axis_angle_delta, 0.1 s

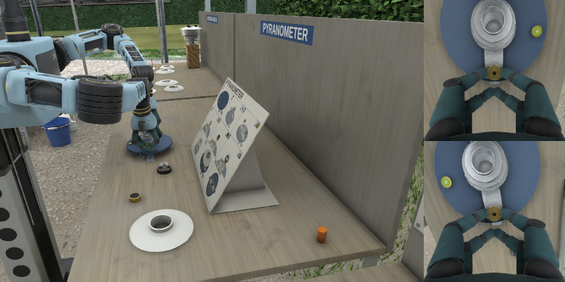R 388 -34 51, 3 16 -99, 98 -17 0, 19, tips 18 -18 130, 19 17 131, -19 6 126, -19 -6 126. L 392 131 49, -1 -16 -99, -100 3 0, 18, tips 18 17 130, 19 -18 131, -19 -6 126, -19 5 126. Base. Camera 436 -1040 498, 16 90 -41, 98 -19 -3

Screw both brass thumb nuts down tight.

right position: -1.1 0.5 0.2; rotation: -0.12 0.08 -0.99 35.9; gripper: 0.4; thumb: 0.0 1.5 -0.5; index: 0.0 -2.3 -1.0; middle: 0.0 -1.1 -0.5; ring: 0.0 1.0 -0.5
left position: 1.2 -0.5 0.2; rotation: 0.10 -0.06 -0.99 39.8; gripper: 0.4; thumb: 0.0 -1.6 -0.6; index: 0.0 2.6 -1.1; middle: 0.0 1.2 -0.6; ring: 0.0 -1.2 -0.6
base: 0.0 0.0 0.0
